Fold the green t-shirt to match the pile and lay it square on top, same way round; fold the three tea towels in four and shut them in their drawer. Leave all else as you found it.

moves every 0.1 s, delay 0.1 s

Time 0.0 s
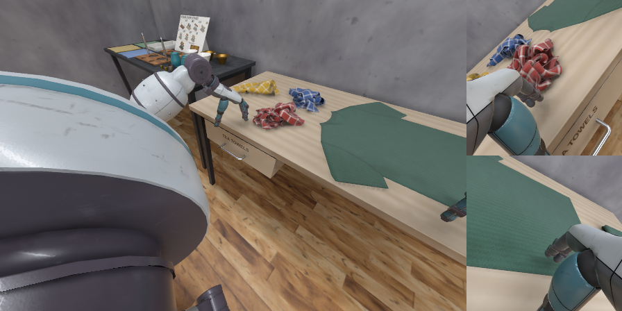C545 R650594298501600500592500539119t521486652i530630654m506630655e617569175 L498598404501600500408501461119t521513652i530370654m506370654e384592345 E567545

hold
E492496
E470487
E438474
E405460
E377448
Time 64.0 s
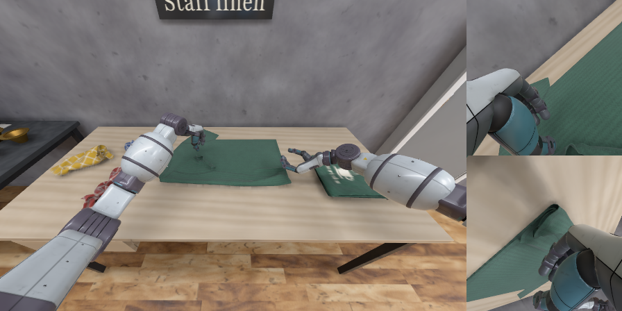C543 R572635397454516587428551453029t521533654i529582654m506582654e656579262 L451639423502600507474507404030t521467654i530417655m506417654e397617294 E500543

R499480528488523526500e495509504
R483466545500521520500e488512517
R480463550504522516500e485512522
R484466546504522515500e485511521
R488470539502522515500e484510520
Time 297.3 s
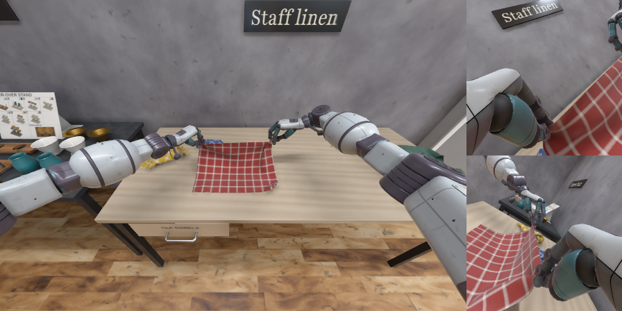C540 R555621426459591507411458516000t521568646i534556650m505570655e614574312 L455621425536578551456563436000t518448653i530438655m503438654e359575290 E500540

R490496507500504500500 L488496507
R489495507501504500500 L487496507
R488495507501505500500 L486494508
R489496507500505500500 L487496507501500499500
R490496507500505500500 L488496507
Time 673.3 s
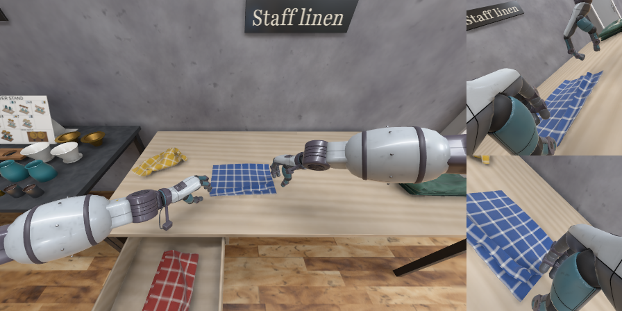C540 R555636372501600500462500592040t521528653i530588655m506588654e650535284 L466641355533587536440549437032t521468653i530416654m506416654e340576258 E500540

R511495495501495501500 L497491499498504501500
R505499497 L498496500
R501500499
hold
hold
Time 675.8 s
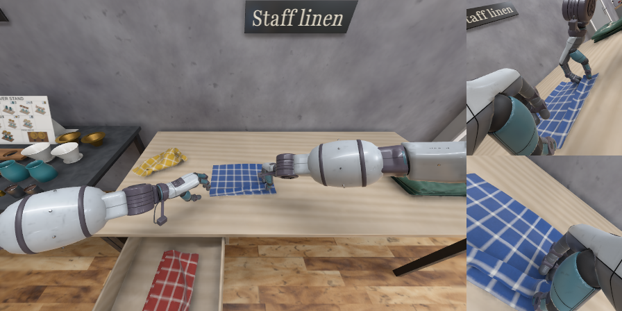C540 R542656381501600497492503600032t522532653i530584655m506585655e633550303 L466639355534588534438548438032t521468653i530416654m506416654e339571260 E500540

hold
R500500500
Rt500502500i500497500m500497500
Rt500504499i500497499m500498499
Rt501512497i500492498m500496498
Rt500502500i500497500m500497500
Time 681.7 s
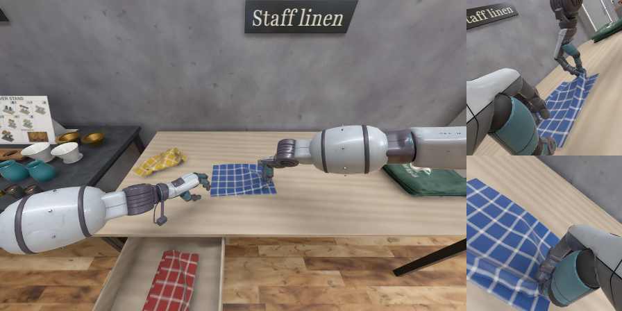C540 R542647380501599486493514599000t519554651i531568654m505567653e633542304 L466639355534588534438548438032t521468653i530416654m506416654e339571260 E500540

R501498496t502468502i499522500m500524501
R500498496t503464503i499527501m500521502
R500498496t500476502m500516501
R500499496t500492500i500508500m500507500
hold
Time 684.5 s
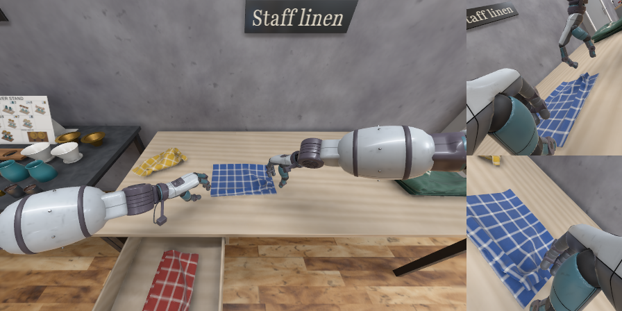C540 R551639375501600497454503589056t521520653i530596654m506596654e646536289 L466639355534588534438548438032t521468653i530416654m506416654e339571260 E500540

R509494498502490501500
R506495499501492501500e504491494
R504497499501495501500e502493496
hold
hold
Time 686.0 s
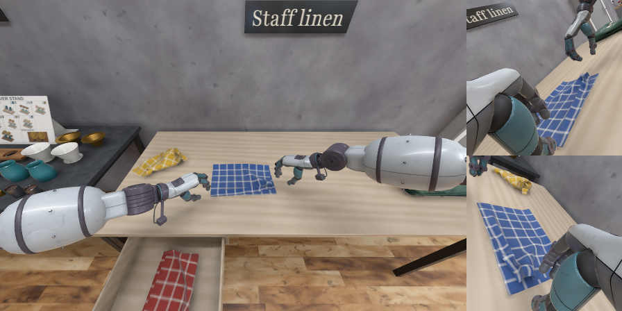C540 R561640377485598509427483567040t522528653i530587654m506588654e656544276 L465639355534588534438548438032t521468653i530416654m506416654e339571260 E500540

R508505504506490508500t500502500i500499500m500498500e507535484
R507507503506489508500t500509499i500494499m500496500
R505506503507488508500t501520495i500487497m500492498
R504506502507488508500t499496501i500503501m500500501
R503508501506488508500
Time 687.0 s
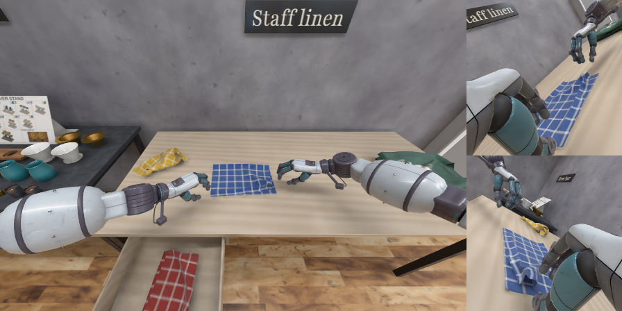C540 R563646380452586514418450526035t521530653i530586655m506586654e652579270 L465639355534588534438548438032t521468653i530416654m506416654e339571260 E500540

R489511504502488509500e477535514
R487510505502488509500e474534516
R486510504501488508500e472532517
R486510503501489507500e472530516
R487507503501492505500e476523513
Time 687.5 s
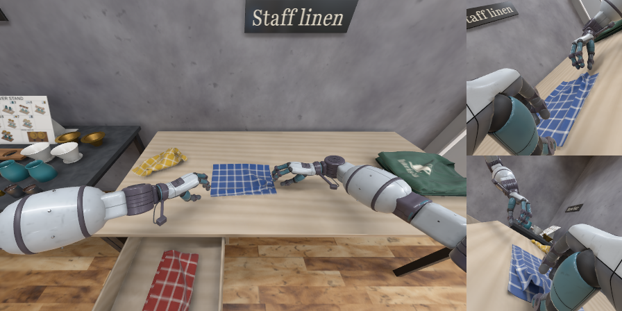C540 R556650381436577505424436507036t521530653i530586655m506586654e639597277 L465639355534588534438548438032t521468653i530416654m506416654e339571260 E500540

R490507501501494504500e481517509
R494503501e488509506
Re495504502
hold
hold
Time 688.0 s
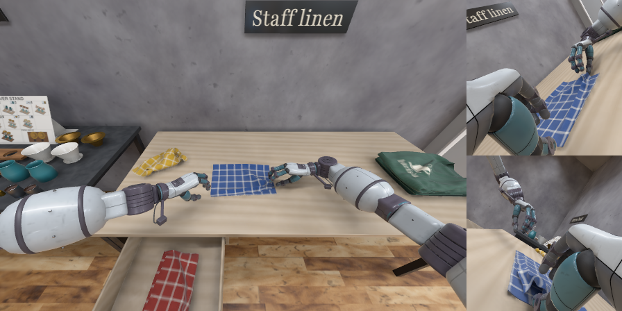C540 R553653382433574502426433502036t521530653i530586655m506586654e633602280 L465639355534588534438548438032t521468653i530416654m506416654e339571260 E500540

hold
R498500500
R496501500e497506500
R494501500e495509500
R492502500e495508500
R491501500e495505501
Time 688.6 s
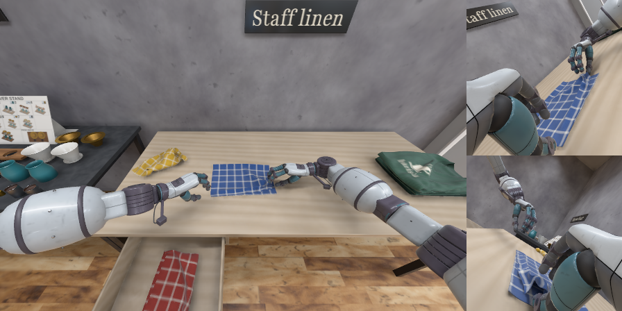C540 R551653382433574502426433503036t521530653i530586655m506586654e632604279 L465639355534588534438548438032t521468653i530416654m506416654e339571260 E500540

R490501499e496504501
R489500500500500500500e497503502
R489500500
R490500499
R493499497
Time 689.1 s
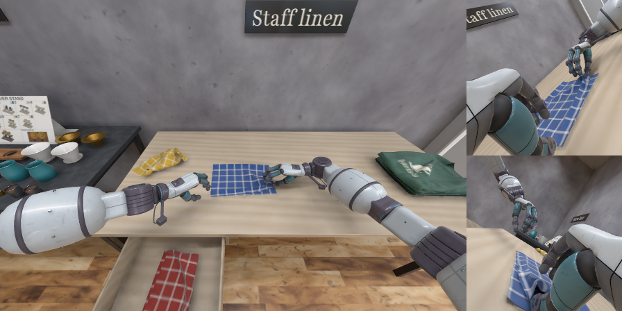C540 R546653381433574502426433503036t521530653i530586655m506586654e630606280 L465639355534588534438548438032t521468653i530416654m506416654e339571260 E500540

R495500495
R498499493
R499500490
R500500489
R500499489
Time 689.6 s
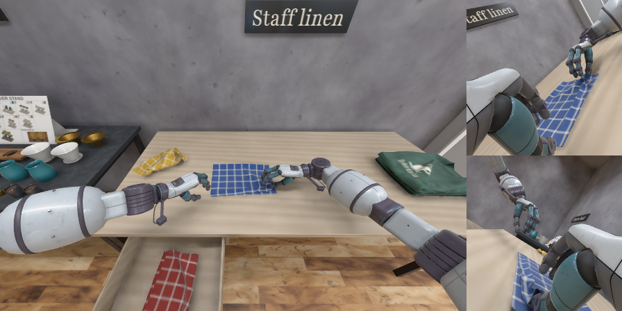C540 R544653378433575502425433503036t521530653i530586655m506586654e633606276 L465639355534588534438548438032t521468653i530416654m506416654e339571260 E500540

R501499490
R501499490
R502500490
R502500492e506496495
R502500493
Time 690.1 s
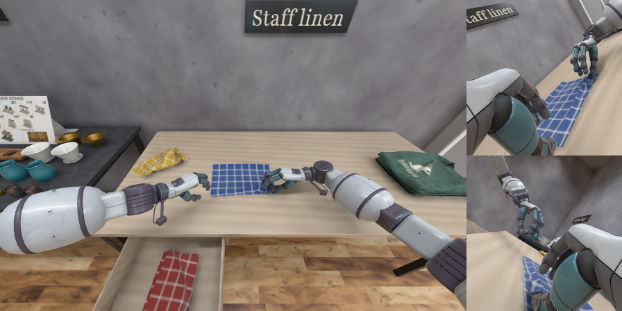C540 R545653372433575502426433503036t521530653i530586655m506586654e636606272 L465639355534588534438548438032t521468653i530416654m506416654e339571260 E500540

R501499495
R501500496
hold
R500500499
hold
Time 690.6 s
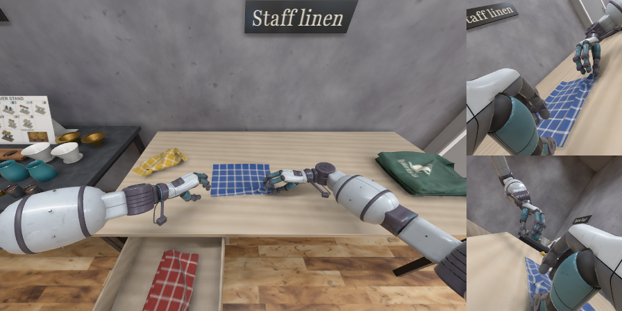C540 R545653370433574502426433503036t521530653i530586655m506586654e637605271 L465639355534588534438548438032t521468653i530416654m506416654e339571260 E500540

hold
R502500498
R504500495
R507500494
R510500495
R513500497
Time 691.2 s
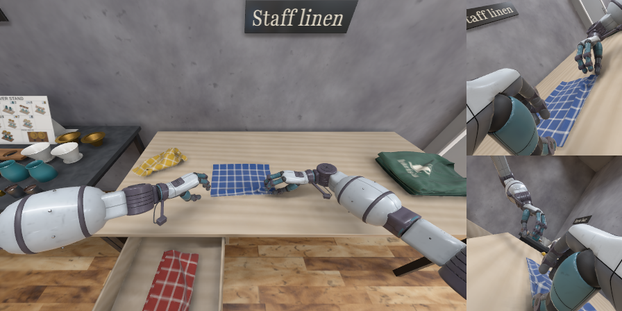C540 R547653368433574502426433503036t521530653i530586655m506586654e639605268 L465639355534588534438548438032t521468653i530416654m506416654e339571260 E500540

R515499498t500498500i500501500m500501500
R515498499t500495500i500505500m500505500
R514498500t500492500i500508500m500508500
R512497500500500497500t500492500i500508500m500508500
R511495499500500494500e510485500
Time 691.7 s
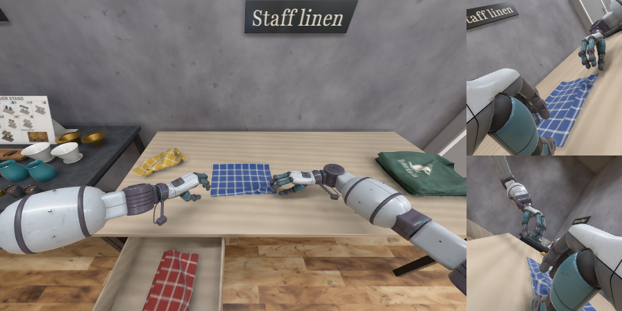C540 R555652368433575502425433503048t521524653i530592655m506592654e642603266 L465639355534588534438548438032t521468653i530416654m506416654e339571260 E500540

R510492499500500492500
R509490499499500492500
R509489499499500492500
R508486500500499492500
R508485500500499492500
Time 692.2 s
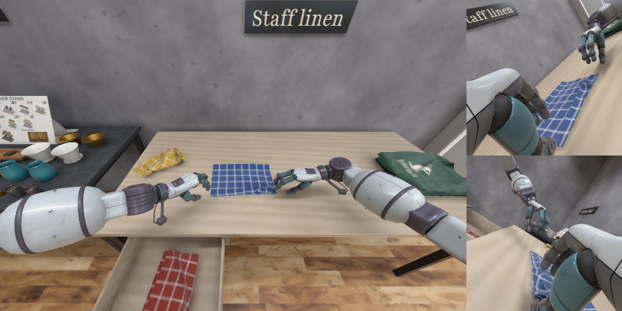C540 R560648367445583502417445503055t521521653i530596655m506596654e647594266 L465639355534588534438548438032t521468653i530416654m506416654e339571260 E500540

R506484500500500492500
R505485499499500493500
R504485500500500494500
R503489500500500496500
R502492500500500497500
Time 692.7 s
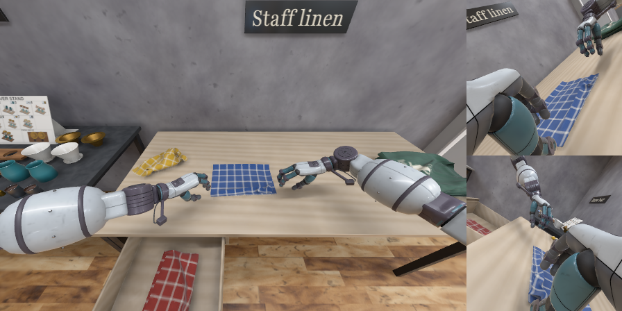C540 R564640367456590502410456503055t521521653i530596655m506596654e651587267 L465639355534588534438548438032t521468653i530416654m506416654e339571260 E500540

R501496500
hold
hold
hold
R499500501500500499500 L498499508499502501500t500504500i500497500m500496500
R497500501500500498500 L497497516498505503500t500507500i500493500m500493500
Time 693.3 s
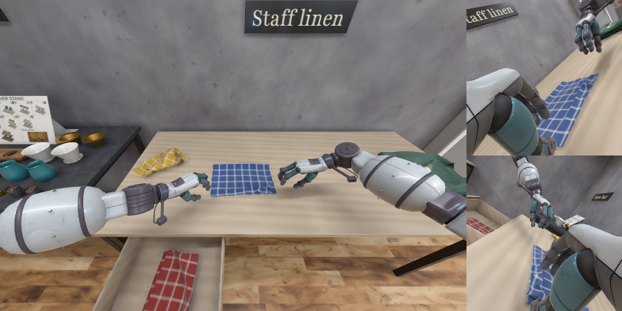C540 R564638367458591501409458503055t521521653i530596655m506596654e651586267 L465639355534588533437547438032t521468653i530416654m506416654e340570262 E500540

R496499502500500498500e500495505 L497496520497505503500t500510500i500490500m500490500
R496500502 L497497518497505503500t500509500i500492500m500492500
R496500501500500498500 L497498516498505503500
R496499501500499498500 L497496517498505503500
R496499501500499498500 L499497516497505503500
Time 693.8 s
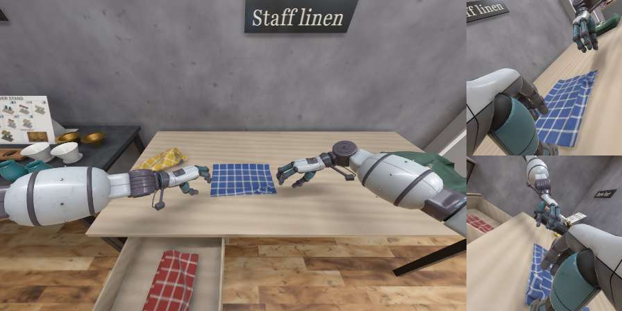C540 R562638368461592501408461503055t521521653i530596655m506596654e650585269 L464638364532591527430542443054t521480653i530405655m506405654e343553275 E500540

R495501502500500498500 L500498518497505503500
R495501502500500498500 L500499518498505503500
R495500502500500498500 L499497519498505503500
R493499502500500497500 L500497520497506504500
R490499503500499497500 L503497525496508505500e546445543
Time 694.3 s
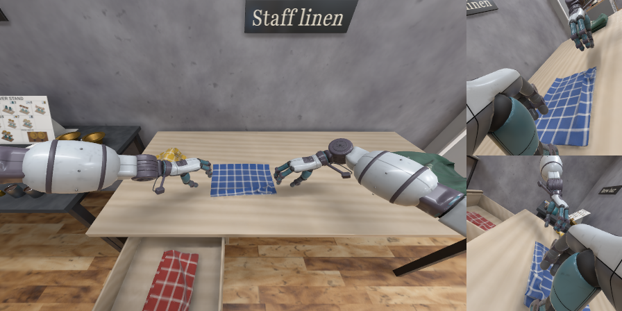C540 R560638369465594501406465502055t521521653i530596655m506596654e649585271 L463636374530593521422537449055t521480653i530405655m506404654e356530293 E500540

R488499505500499496500 L505498531496509506500e555450545
R485501506500500495500 L510499534496510507500e554466541
R483502505500500494500 L514501534496511508500e551483537
R479499506500499493500 L518501534497512509500e550492534
R477500507500499492500 L522500534498512508500e553496533
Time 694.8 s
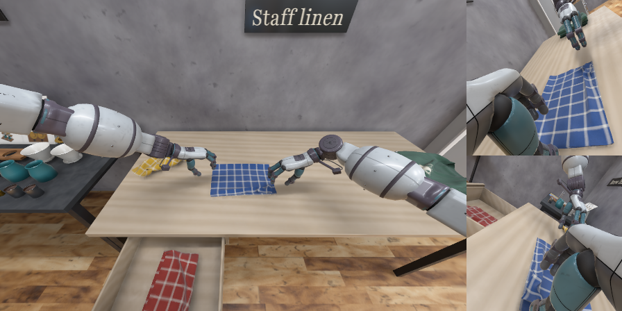C540 R552638371473596500404473501055t521521653i530596655m506596654e645583278 L468636390522597509410524462055t521480653i530405655m506404654e382515313 E500540

R474504507500499492500 L526504533498511507500e554504532
R473506507500499493500 L529507532498511507500e552510528
R472506507500499493500 L530506531498512508500e548515523
R471507506501499492500 L530507527499512508500e543522520
R471507505501499492500 L528508521499510507500e537524516
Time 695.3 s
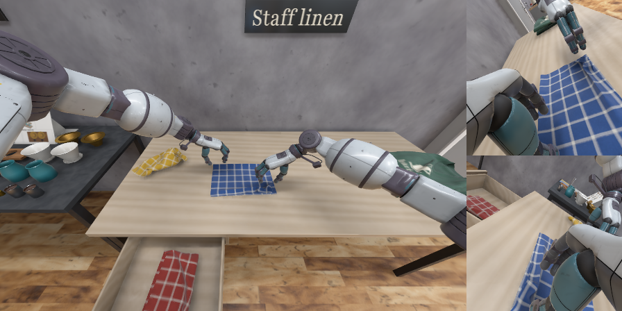C540 R538641375487599499401487499055t521521653i530596655m506596654e636584290 L482638407509600501402510483055t521480653i530405655m506404654e409522327 E500540

R473507505501499494500 L527509516499508505500e531527513
R474510504500499496500 L527512511500505503500e524527510
R475512503500499497500 L529514508501503502500e519526507
R475514501500499498500 L531517504501502502500e517528506
R476516501501499498500 L533520502e517530505
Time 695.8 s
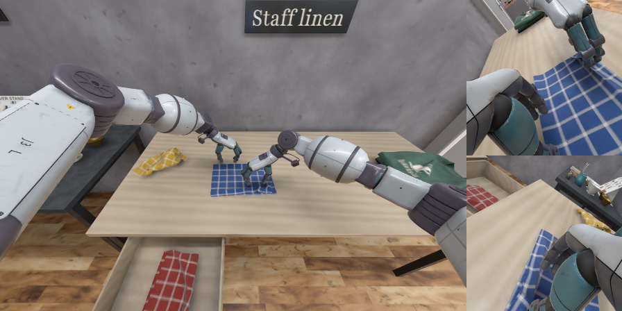C540 R524647377497600499400497497055t521521653i530596655m506596654e626586299 L497645414502600499400502495055t521480653i530405655m506404654e423537333 E500540

R479516501 L532520499500501501500e515529502
R481515500500500499500 L528519496e512526502
R485511499500500499500 L521515496e507521500
R489509499 L515511496501500500500e504516500
R495504500 L508504498e500509500
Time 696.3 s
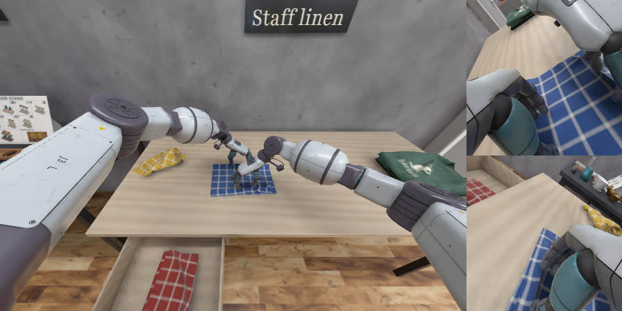C540 R514654377500600499400499497055t521521653i530596655m506596654e619589303 L511654412500600499400500496055t521480653i530405655m506404654e429550333 E500540

L503502498
hold
hold
hold
hold
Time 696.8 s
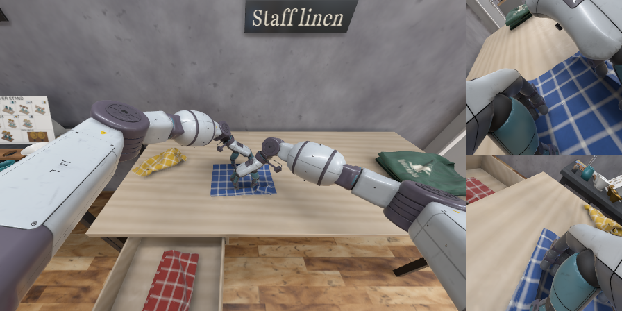C540 R514655377499600500400499497055t521521653i530596655m506596654e619589303 L512655412500600500400500496055t521480653i530405655m506404654e429551333 E500540

hold
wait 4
R500504500 L500504500
R500508500 L500508500
R500511500 L500511500
R500510500 L500510501
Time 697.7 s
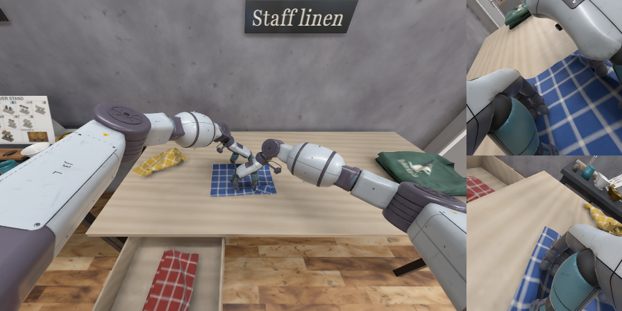C540 R514658377499600499400499497055t521521653i530596655m506596654e618590303 L512658412500600499400500496055t521480653i530405654m506404654e429553333 E500540

R500508500 L500508501
L500507500500501501500t500499500
Rt501500500
R501506501 L500506501i500499500
R501506500
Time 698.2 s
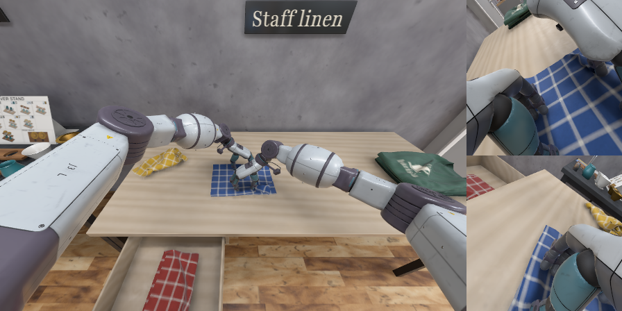C540 R513658378500600500400500497055t521520653i530595654m506596654e618591303 L513658413500600500400500497055t521481653i530405654m506404654e430554334 E500540

Li500499501
R501505500 L499505501i500499501
hold
Rt502500500 L500505501t500499501
Rt502500501
Li500498500
L500505500t499499500
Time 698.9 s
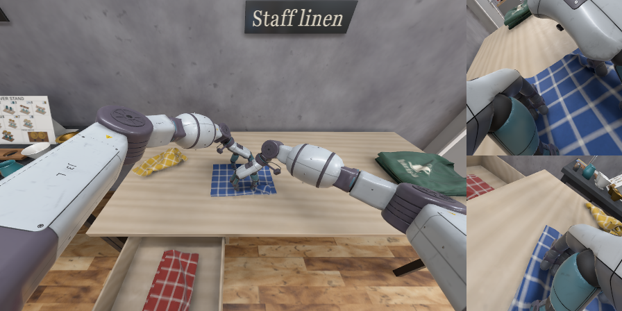C540 R514658378500600500400500497055t521520653i530595654m506596654e618591303 L512658413500600500400500497055t522480654i530405655m506404654e430553334 E500540

hold
hold
R500505500500500500500t502500500 L500505501500500500500
hold
R500505500499500499500 Lt499499499
